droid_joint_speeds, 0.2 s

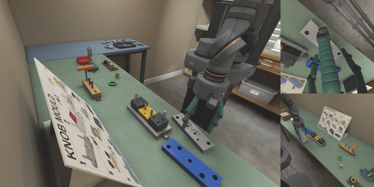R joints -69 54 28 132 -7 24 109, 386 214 872, -1 -1 -100, -98 17 1, 100. Torso joints 761. Base. Camera 833 408 1266, -52 -66 -55, -81 58 7

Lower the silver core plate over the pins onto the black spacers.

[-0.03, -0.01, 0.12, -0.03, 0.02, -0.10, 0.12, 0.22, 0.000, 0.000, 0.000, 0.00]
